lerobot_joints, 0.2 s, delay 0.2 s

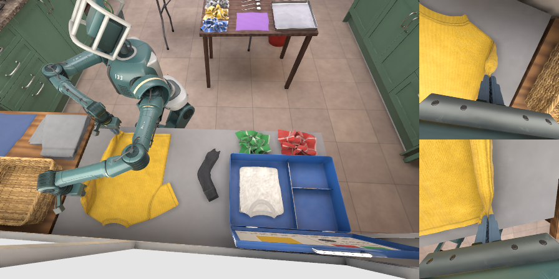R joints 97 -6 -97 102 94 -83 59, 297 103 833, 4 -3 -100, 74 -67 5, 2. L joints 98 52 -93 76 -84 88 72, 554 347 892, 8 -7 -99, 75 -65 11, 3. Torso joints 275. Base. Camera 177 865 1725, -25 -39 -89, -78 62 -5
{"right_j1.pos": 97.4, "right_j2.pos": -5.6, "right_j3.pos": -97.2, "right_j4.pos": 101.9, "right_j5.pos": 94.1, "right_j6.pos": -83.3, "right_j7.pos": 58.7, "right_grip.pos": 2, "left_j1.pos": 97.6, "left_j2.pos": 52.3, "left_j3.pos": -93.1, "left_j4.pos": 75.5, "left_j5.pos": -84.2, "left_j6.pos": 87.9, "left_j7.pos": 72.0, "left_grip.pos": 2, "t1.pos": 274.7, "forward.pos": 0.0, "left.pos": 0.0, "turn_left.pos": 0.0}

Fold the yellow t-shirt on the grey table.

{"right_j1.pos": 98.6, "right_j2.pos": -9.7, "right_j3.pos": -96.8, "right_j4.pos": 100.9, "right_j5.pos": 94.3, "right_j6.pos": -84.9, "right_j7.pos": 61.8, "right_grip.pos": 2, "left_j1.pos": 97.7, "left_j2.pos": 64.5, "left_j3.pos": -91.0, "left_j4.pos": 85.8, "left_j5.pos": -83.0, "left_j6.pos": 85.8, "left_j7.pos": 70.3, "left_grip.pos": 1, "t1.pos": 274.7, "forward.pos": -0.2, "left.pos": 0.1, "turn_left.pos": 0.0}
